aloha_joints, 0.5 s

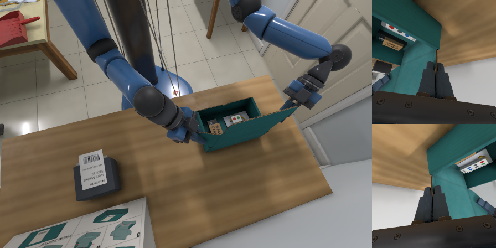R joints -6 10 105 25 -77 -32, 603 -74 138, 53 46 -71, -65 76 1, 6. L joints 14 36 64 44 -93 -80, 680 203 138, 23 -66 -71, 95 32 1, 6. Torso joints 684. Base. Camera 697 -230 699, -27 23 -93, 53 85 6
[0.242, 0.632, 1.119, 0.775, -1.632, -1.392, 0.07, -0.096, 0.178, 1.826, 0.431, -1.343, -0.561, 0.07, 0.684, 0.000, 0.000, 0.000]

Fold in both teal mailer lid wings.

[0.206, 0.412, 1.483, 0.669, -1.476, -0.992, 0.00, -0.279, 0.105, 1.914, 0.038, -1.234, -0.047, 0.05, 0.684, 0.000, 0.000, 0.000]
